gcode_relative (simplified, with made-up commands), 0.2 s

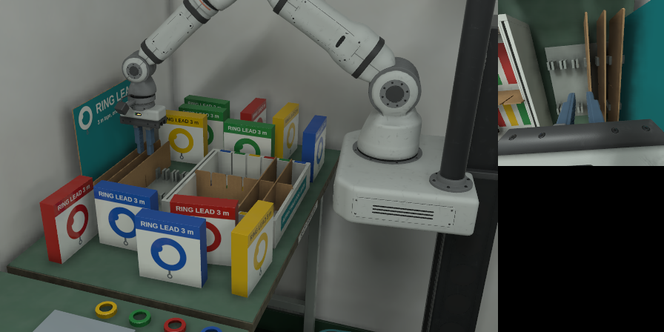R 677 14 129, 0 -1 -100, 99 -12 0, 18. Base. Camera 98 1380 772, 19 -88 -43, -98 -22 1

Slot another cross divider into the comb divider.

G91 G1 X12.1 Y-2.5 Z-18.4 A0.5 B0.1 C0.0 S17.9
